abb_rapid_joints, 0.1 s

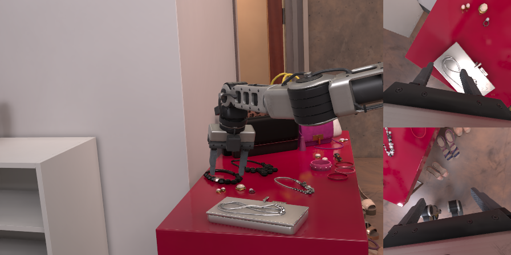R joints 91 35 -83 100 -88 98 -115, 442 -127 698, 0 0 -100, 0 -100 0, 110. L joints 72 47 -71 57 74 -72 -15, 602 409 584, 28 1 -96, -39 -91 -12, 65. Torso joints 106. Camera -381 1024 925, 87 -46 -19, -48 -88 -7
T_ROB_R: MoveAbsJ [91.1,35.2,-82.6,100.4,-87.7,97.7,-114.7], vmax, fine, tool0;
T_ROB_R: g_MoveTo 110.0;
T_ROB_L: MoveAbsJ [71.7,47.3,-70.5,57.0,74.0,-72.2,-15.5], vmax, fine, tool0;
T_ROB_L: g_MoveTo 64.7;
Set_torso [105.9];

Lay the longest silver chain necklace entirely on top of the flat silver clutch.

T_ROB_L: MoveAbsJ [73.9,50.0,-69.6,63.9,73.8,-76.9,-11.7], vmax, fine, tool0;
T_ROB_L: g_MoveTo 64.6;
